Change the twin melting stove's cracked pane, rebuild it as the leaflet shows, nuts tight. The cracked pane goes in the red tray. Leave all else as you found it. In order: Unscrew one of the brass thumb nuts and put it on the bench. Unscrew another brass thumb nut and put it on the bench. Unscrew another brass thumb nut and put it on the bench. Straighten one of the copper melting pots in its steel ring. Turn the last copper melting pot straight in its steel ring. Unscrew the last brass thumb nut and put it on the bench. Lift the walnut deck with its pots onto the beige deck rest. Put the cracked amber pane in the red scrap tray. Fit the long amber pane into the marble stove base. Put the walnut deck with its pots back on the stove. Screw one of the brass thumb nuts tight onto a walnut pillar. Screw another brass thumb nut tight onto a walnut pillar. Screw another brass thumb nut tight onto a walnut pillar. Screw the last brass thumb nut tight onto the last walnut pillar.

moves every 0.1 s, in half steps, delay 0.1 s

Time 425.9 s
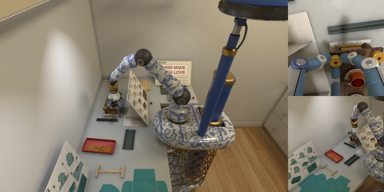C538 R449724496500600500429500571020t500481645i516508645m484508645e502606468

R500500500501608499500
R500498500500608500500
R500498500500608500500
R500500500503608500500e485514459
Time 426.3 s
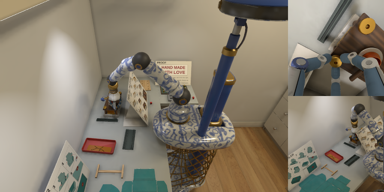C538 R449724496500600499505501600020t500482645i516509645m484508645e499608461

R500500500503608500500
R500498500500608500500
R500498500500608500500i492496497m508494496
R500500500501604499500
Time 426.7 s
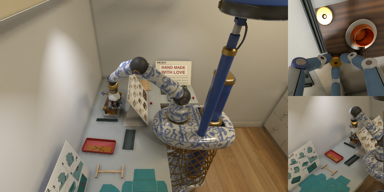C538 R449724496500600500577500564020t500482645i515509645m484508645e497611453

R499500501501586499500
R499498501500562500500
R500498500501532501500
hold
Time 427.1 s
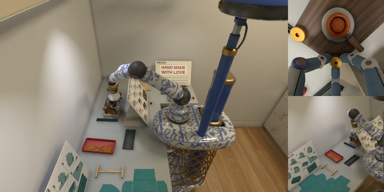C538 R449724496500600500599500511020t500482645i516509646m484508646e494615448

R500498500500500500500
hold
Rt500505499i494497497m507495497
Rt500502500i498499499m502498499
Rt500499500i501500500m499500500
Ri501501500m499501500
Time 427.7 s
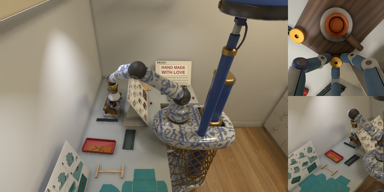C538 R449724496500600500599500510022t500481646i517510646m483509646e495615447

Rt500498499i501501500m498501500
Rt500497500i502501500
Rm498501500
Ri503501500m498501500
R501500501500496500500t500498500i503501500m498502500
R501500501500478500500t500498500i502501500
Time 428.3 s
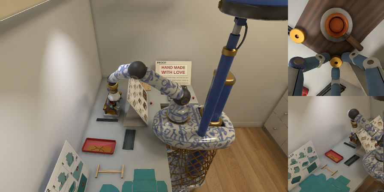C538 R449724496500600500599500510027t500478646i519511646m481510646e495615447

R500498500500454500500t500498500
R500498500500424500500t500499501i501501500
R500500500500402500500
R500500500500394500500
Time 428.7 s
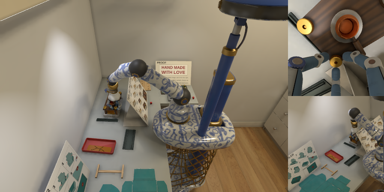C538 R449724496500600500590500544032t500476646i521512646m479512646e496613450

R500498500500392500500
R500498500499392499500
R500500500499392499500
R500500500499392501500
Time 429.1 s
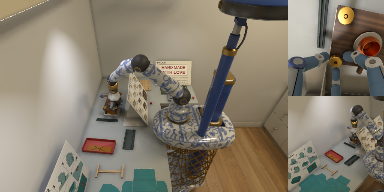C538 R449724496500600501529499596032t500476647i521512646m479512646e498609457

R500498500499392501500
R500498500500392500500e510494526
R500498500500392500500
R500500500499392499500
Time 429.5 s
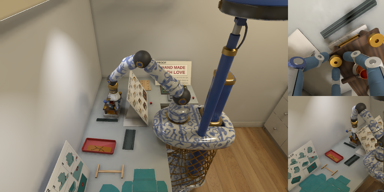C538 R449724496500600501448499586032t500476647i521512646m479512646e501607464

R501500501499392499500
R500500500497392500500
R500498500499392501500
R500498500500392500500
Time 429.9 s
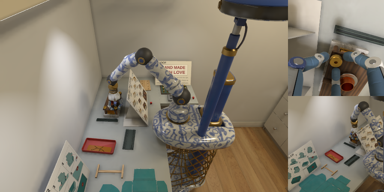C538 R449724496500600500402500519032t500476647i521512646m479512646e503606471

R500500500500392500500
R499500499500392500500
R500500500500392500500
R500500500500392500500
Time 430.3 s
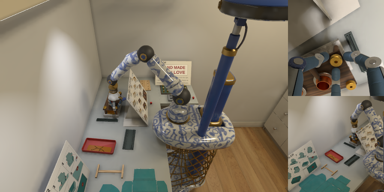C538 R449724496500600500420500441032t500476647i521512646m479512646e506605478

R500500500499392499500
R500500500499392499500
R500500500499392501500
R500498500499392501500
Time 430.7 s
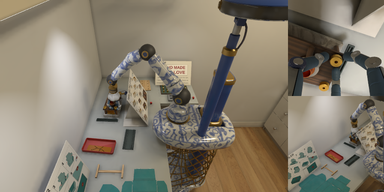C538 R449724496501600500490500400032t500476647i521512646m479512646e508606485

R500500500500396500500
R500502500500416500500
R500502500499440501500t500503500i498499500m502499500
R501500499499468501500t500508500i493496500m507496500
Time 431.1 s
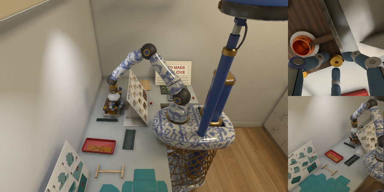C538 R449724496500600500561500421032t500476647i521512646m479512646e510608492

R500500500500490500500t500502500i499499500m501500500
R500500500t500504498i494497498m506497498
Rt500504500i499500500m503499500
Ri501500500
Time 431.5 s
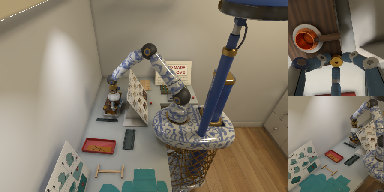C538 R449724496500600500572500431023t500481646i518510646m483510646e511609494

Rt500499500i499499500m501500500
Rt500502498i494496497m505497497
Rt500506496i490494495m509494494
Rt500505497i494497497m506496496
R500500500500504500500t500504498
R500498500500524500500
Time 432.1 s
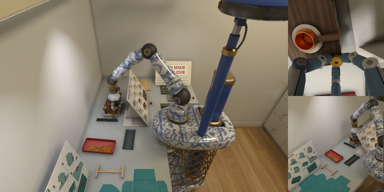C538 R449724496500600500571500430021t500482646i517509646m484509645e511609493

R500498500500548500500t500504498
R500500500500576500500i493497497m506496497
R500500500500598500500t500505498
R500498500501606499500t500506498i491497497m507495497
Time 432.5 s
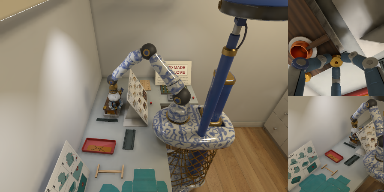C538 R449724496500600500534500406021t500482645i517509646m485509645e510608491

R500498500501608499500t500507497i491496496m508494496
R500500500500608500500
R501500499500608500500
R501498499500608500500m508495496
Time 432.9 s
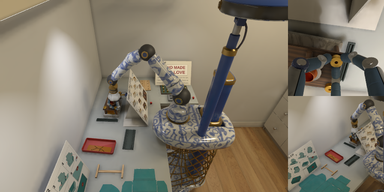C538 R449724496500600500453500411020t500482646i517509646m485508645e507606484

R500498500500608500500
R500500500501608499500e484500461
R500500500501608499500
R499498499500608500500
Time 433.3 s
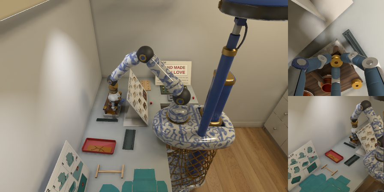C538 R449724496500600500403500475020t500482646i517509645m485508645e505606476

R500498500500608500500
R499500499500608500500
R499500499500608500500
R500498500500608500500i492498497
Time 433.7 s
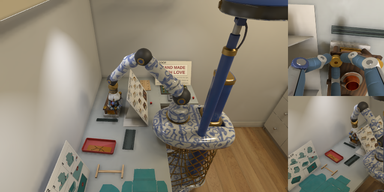C538 R449724496500600500416500555020t500482646i516509645m484508645e502606469

R500498500501608499500
R500500500501608499500
R499500501500608500500
R499498501501608501500
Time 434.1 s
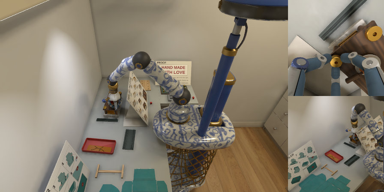C538 R449724496500600500484500599020t500482646i516509645m484508645e500608462

R499500501503608500500
R500500500501608499500
R500498500500608500500
R500500503500608500500i493496497
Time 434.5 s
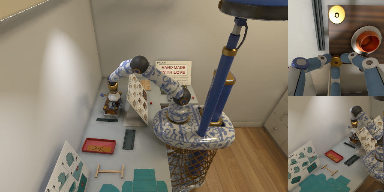C538 R449724496500600500562500578020t500482645i516509645m484508645e497610455

R500500503501604499500
R500498503501586499500
R501498501500562500500
R501500501500532500500
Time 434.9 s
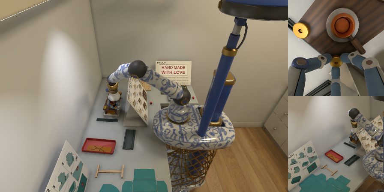C538 R449724496500600500598500519020t500482645i516509646m484509646e495614448

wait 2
Rt500505498i495498498m507495497
Rt500502499i498499499m502498499
Rt500499500i501500500m499500500
Rt500499500i501501500m499501500
Rt500498500i502501500m499501500
Rt500498500i502502500m498501500
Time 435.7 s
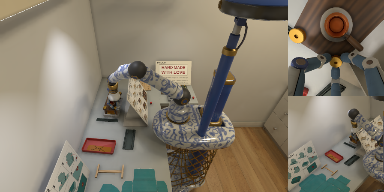C538 R449724496500600500599500511024t500480646i517510646m482509646e494615447

Ri502501500
hold
R500498500500498500500t500498500i501501500m499501500
R500498500500478500500i501501500m499502500e501500499
R500498500500452500500t500498501i502501501
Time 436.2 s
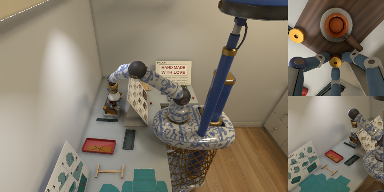C538 R449724496500600500599500514028t500478646i520511646m480510646e495615448

R500498500500424500500t500498501m499501501
R500498500500402500500
R500500500500394500500
R499500499499392501500m499500500
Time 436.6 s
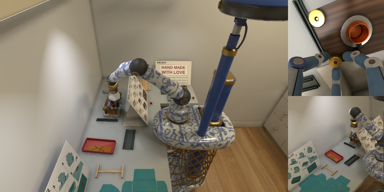C538 R449724496500600500572500569032t500476647i521512647m479512647e496612451

R500500500499392501500
R500498500500392500500
R500498500500392500500
R500500500499392501500
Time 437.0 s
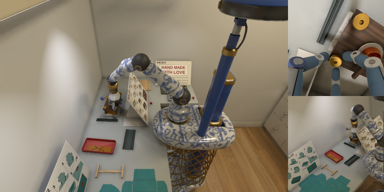C538 R449724496500600501498499600033t500476647i521512647m479512647e499609458

R500500500499392499500
R500498500499392499500
R500500500500392500500
R500500500499392501500
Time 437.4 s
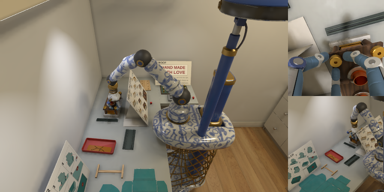C538 R449724496500600500425500566033t500476647i521512647m478512647e501607466

R500498500497392500500
R500498500500392500500
R500500500500392500500
R500500500500392500500
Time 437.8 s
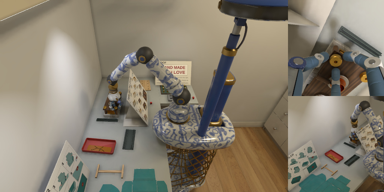C538 R449724496500600500401500488033t500476647i521512647m478512647e504606473

R500500500500392500500
R500500500500392500500
R500500500499392499500
R500500500499392499500
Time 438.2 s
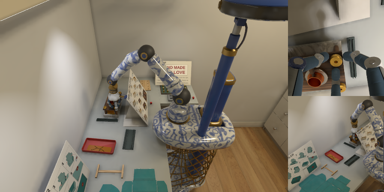C538 R449724496500600501442500419033t500476647i521512647m478512647e506606480

R500500500499392501500
R500498500499392501500
R501498499500392500500e508504525
R500500500500396500500
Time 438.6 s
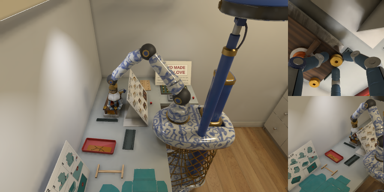C538 R449724496500600500521500402033t500476647i521512647m478512647e509607488

R500502500500416500500
R501502501499440501500t500503500i497499500m503499500
R500500500499468501500t500509500i492496500m508496500
Rt500502499i497499499m503499499
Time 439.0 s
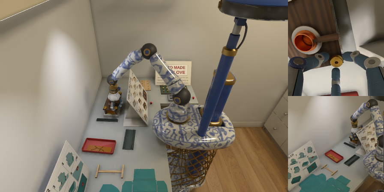C538 R449724496500600500571500429030t500477647i520511647m479512647e510608492

Rt500506498i493496497m508496497
Rt500506497i490494495m510495495
R500500500t500506498i491495496m508495496
R500500500500504500500t500503499i493496497m506496497
R500500500500522500500t500503499
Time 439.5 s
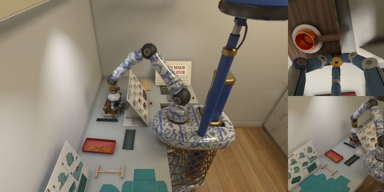C538 R449724496500600500572500430020t500483645i517509646m485509646e511608493

R500500500500546500500i492497497
R500500500501574499500
R500500500501596499500t500504498m507496497
R500500500500604500500t500505497i491496496m508496496
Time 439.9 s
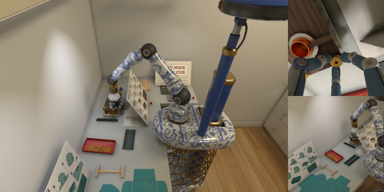C538 R449724496500600500544500410020t500482646i516509646m484509646e509607490

R500500500500604500500t500506497i490495495m509495496
R500500500500604500500i489495495
R500500500500606500500
R500500500500606500500
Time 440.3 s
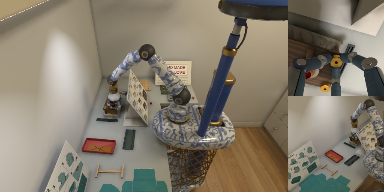C538 R449724496500600500466500406020t500482645i516509646m485509646e507606483

R500500500501606499500t500507498
R499500499501606499500
R499500499500604500500
R500500500500604500500
